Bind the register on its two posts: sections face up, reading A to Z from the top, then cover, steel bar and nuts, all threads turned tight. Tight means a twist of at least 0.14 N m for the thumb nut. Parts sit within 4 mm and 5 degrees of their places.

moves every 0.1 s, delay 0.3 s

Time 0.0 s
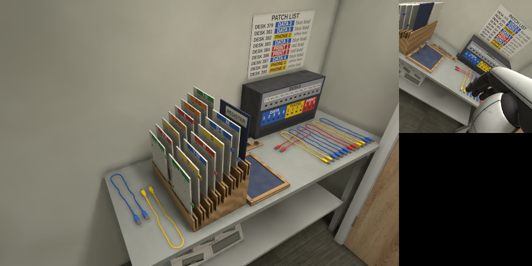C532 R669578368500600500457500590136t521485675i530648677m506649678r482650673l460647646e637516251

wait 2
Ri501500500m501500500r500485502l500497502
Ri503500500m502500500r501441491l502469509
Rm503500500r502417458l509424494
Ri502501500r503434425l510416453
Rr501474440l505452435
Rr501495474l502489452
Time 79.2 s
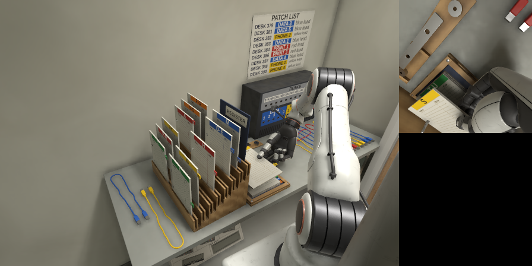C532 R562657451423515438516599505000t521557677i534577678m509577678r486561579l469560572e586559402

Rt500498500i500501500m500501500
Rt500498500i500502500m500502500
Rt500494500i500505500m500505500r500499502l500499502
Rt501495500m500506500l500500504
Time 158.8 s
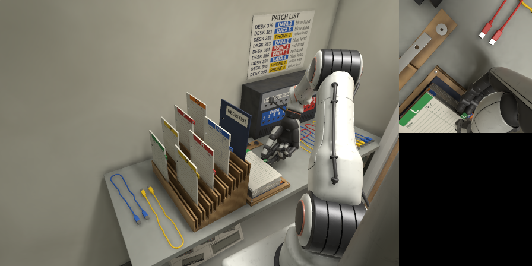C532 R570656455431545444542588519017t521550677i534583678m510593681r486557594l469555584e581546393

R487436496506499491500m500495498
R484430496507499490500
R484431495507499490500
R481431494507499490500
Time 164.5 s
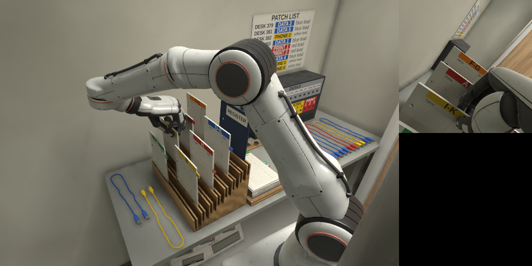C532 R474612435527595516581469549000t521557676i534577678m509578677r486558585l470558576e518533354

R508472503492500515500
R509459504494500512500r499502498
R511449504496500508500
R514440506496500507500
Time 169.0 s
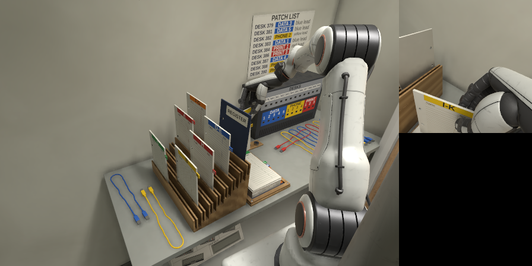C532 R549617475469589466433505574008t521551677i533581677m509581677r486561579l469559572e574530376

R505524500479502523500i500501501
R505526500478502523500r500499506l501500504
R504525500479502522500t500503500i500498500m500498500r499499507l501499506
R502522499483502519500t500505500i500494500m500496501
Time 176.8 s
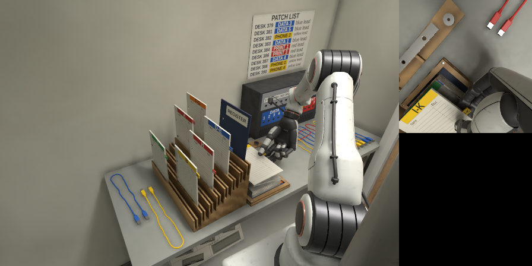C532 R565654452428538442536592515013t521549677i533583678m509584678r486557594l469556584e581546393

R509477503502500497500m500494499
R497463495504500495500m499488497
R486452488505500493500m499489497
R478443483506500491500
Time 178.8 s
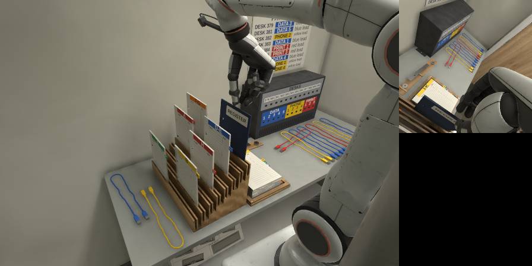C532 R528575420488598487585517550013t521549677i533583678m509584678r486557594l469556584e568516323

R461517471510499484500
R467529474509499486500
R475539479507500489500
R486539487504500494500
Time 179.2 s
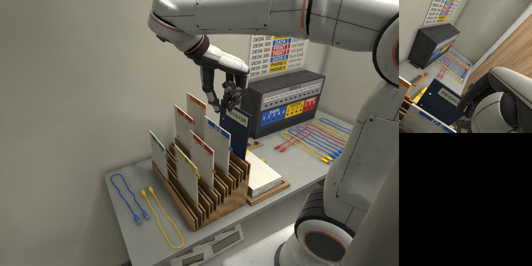C532 R513576408511599505585488551013t521549677i533583678m509584678r486557594l469556584e568515326

R494531493501500497500
R499518496
hold
hold
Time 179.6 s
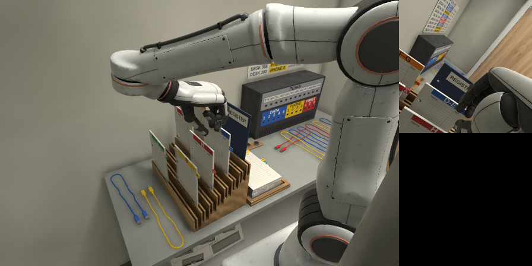C532 R505591401525595516582470549013t521549677i533583678m509584678r486557594l469556584e558516331

hold
R501500500500500500500
hold
R501503500
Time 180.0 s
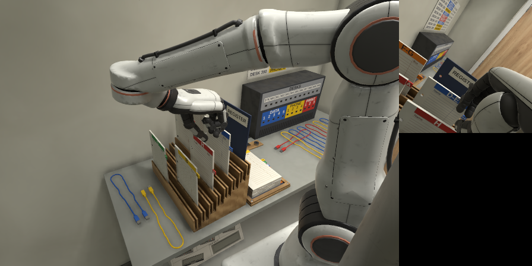C532 R504593400525595515582470549013t521549677i533583678m509584678r486557594l469556584e556516332

R501513500
R501522500501500499500
R501525500
R500523499
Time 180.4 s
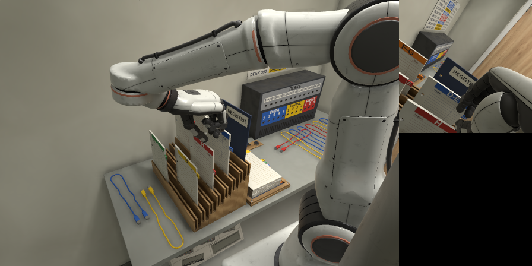C532 R504596400526595516582470549013t521549677i533583678m509584678r486557594l469556584e555516332

R499518499500499500500
R500512499t500504500i500495500m500495500
R501506500t500505500i500494500m500494500
R501501500t500505500i500494500m500494500
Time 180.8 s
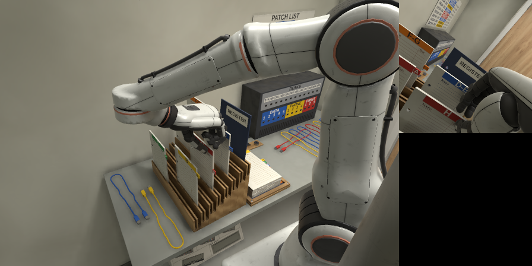C532 R504605400527595517581468549013t521549677i533583678m509584678r486557594l469556584e552516333

Rt500505500i500494500m500494500
Rt501507498i499495498m500496498r500500499
Rt502518493i498491496m500493495r500501496l501500497
Rt503528488i497487494m499489493r500500496l501501496
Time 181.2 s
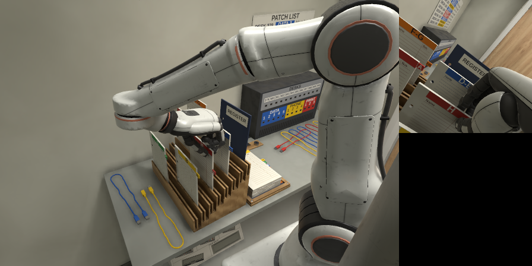C532 R504608400527595517581468549003t521553677i534577679m509577679r486557594l469556584e551517334

Ri497487494m499488493r500500496
Rt503527489i497485494m499487493r500500496l501501496
Rr500501496
Rr500501496l501501497
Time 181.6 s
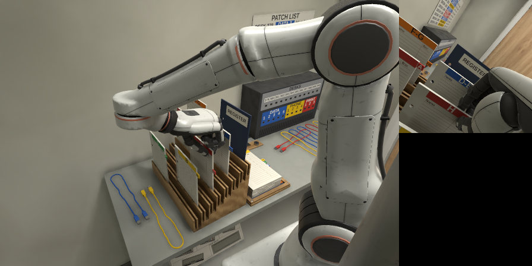C532 R504608400527595517581469549000t521556676i534576678m509577678r486557590l470556581e551517334

Rr500501496l500501497
hold
Rr500501496l500501497
hold
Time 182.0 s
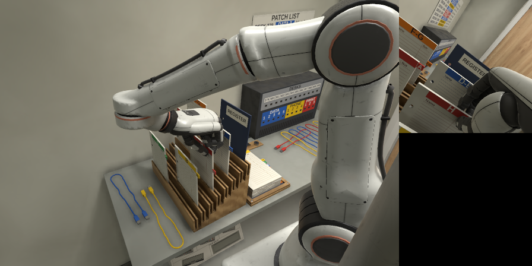C532 R504608400527595517581469549000t521556676i535576678m509576677r486558585l470558577e551517334

R502500501
R503500502m499487494r499502498l500501499
hold
hold
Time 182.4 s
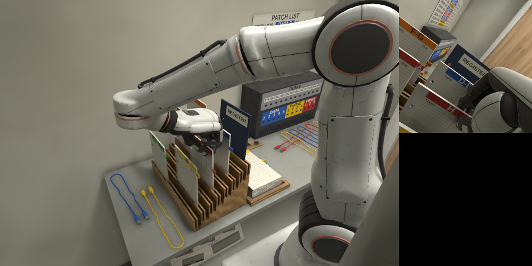C532 R504608400527595517581469549000t521556676i535576678m509576677r486559581l469559573e551517334

R501500500
hold
R502498501498500502500
R504493502495500508500
R506485503493500513500
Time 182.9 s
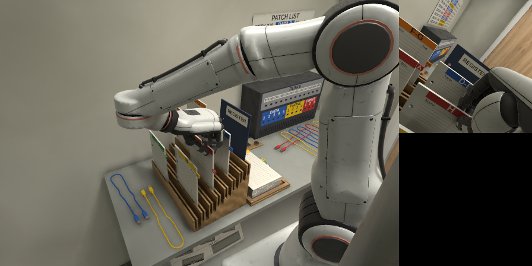C532 R504608400527595517581469549000t522556676i535576678m510577678r486560579l469560572e551517334

R508477503492500515500t504527489r500501500
R508467503493500514500
R509454504495500510500
R511444506496500506500
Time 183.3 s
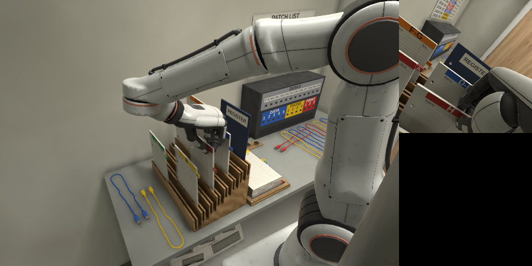C532 R505605401517598510584481551000t522555676i535575678m510576678r486560579l469560572e557516332

R513437508497500506500
R515434509497500507500
R516432509496500507500
R517435515496497505500
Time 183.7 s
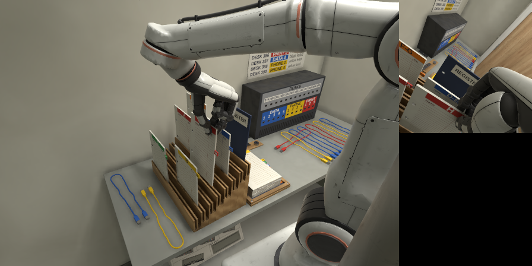C532 R508586402501600500586500552000t522555676i535575678m510575677r486561580l469560572e569515326

R518441527498490503500
R520446538500485501500
R521452543501482499500t504528489m498489495
R522457548502479499500
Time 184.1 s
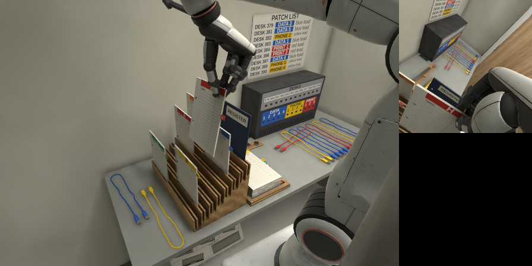C532 R514558407490599494584511553000t522555676i535575678m510575677r486561580l469560572e570516323

R524462552502477499500
R527473556501475500500
R529492559499473501500
R530512559497473502500
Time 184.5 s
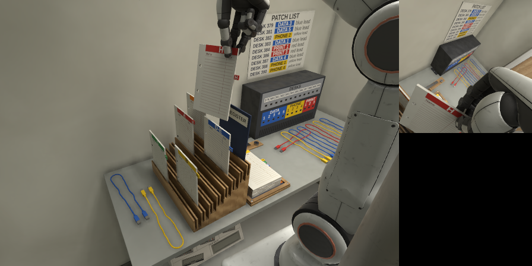C532 R522536425492599490567513574000t522555676i535575678m509575677r486561580l469560572e564515329

R528531555496475503500
R524545546497477503500
R521555539499475503500
R517560530502474503500
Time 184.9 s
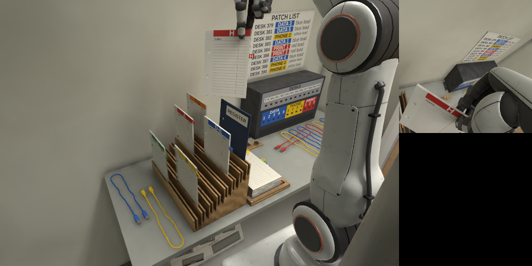C532 R534532449497598483532517593000t522555676i535575678m509575677r486561580l469560572e559517345

R514564523505473503500
R511567516507473504500
R508567510508473504500
R506569507509472504500
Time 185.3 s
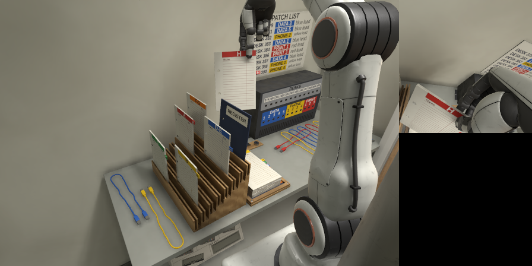C532 R542553467501597478494522597000t522555676i535575678m509575677r486561580l469560572e562519353

R505567506509474504500
R505563504507478503500
R504554502505483503500
R502542501504489502500
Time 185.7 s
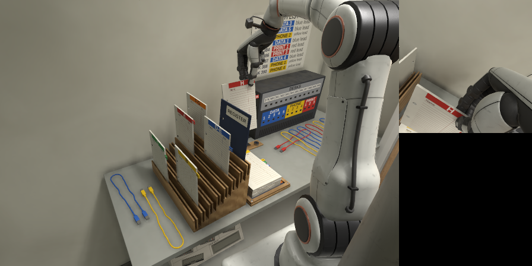C532 R546582473504599488453513587000t522555676i535575678m509575677r486561580l469560572e565518351

R501533500
R500521498501499501500t505529489i495485494m499490496
R500509498
hold
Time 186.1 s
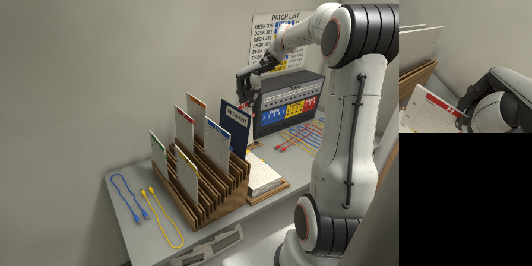C532 R548605476503600497431504572000t522555676i535575678m509575677r486561580l469560572e566520356

hold
Rt503516494i499492497m500494497
R500502499499500501500t500501500i500499500m500499500
R501504500494500505500t500499500i500501500m500501500
R503506502488501509500t500499500i499502500m500502500
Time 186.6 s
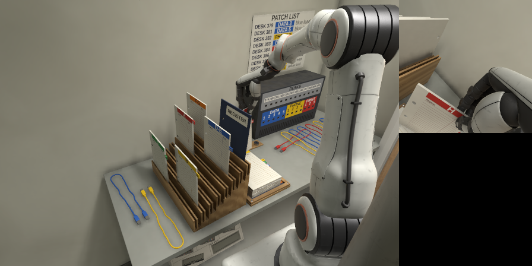C532 R548611476502600498430503572000t521555676i533575678m509576678r486561580l469560572e567520357

R506510504483502514500t500499500i500502500m500502500
R508512504479503518500t500498500i500502500m500503500
R509514504477503521500t500496500i500506500m500505500r500498503l500499502
R508515504477503521500t500497500i500505500r500499505l501497507
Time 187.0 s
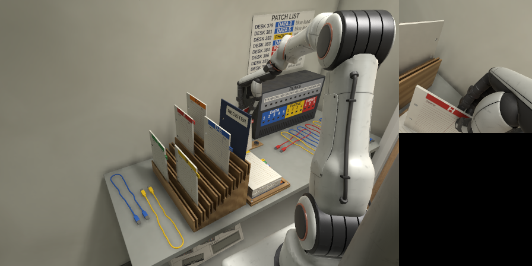C532 R548613476493599486431505572004t521552677i533577678m509578678r486561580l469560572e568523363

R507518504478503522500t501499500i501503500r500496507l500498504
R507520503478503522500r500498508l501498506
R507522501478503522500r500499507l501499506
R506523501479503522500r500501505l501499505
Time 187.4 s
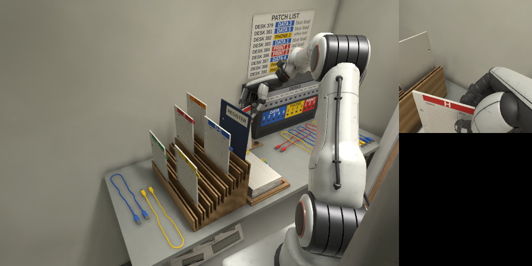C532 R550618477465583456431510572013t521549677i533583678m509583678r486559584l469557577e576536384

R506525500479504522500r500500503
R505527500478503522500t500504500i500496500m500496500l500499502
R504521499482502518500t500506500i500494500m500494500
R502516498488502513500t500506500i500493500m500494500
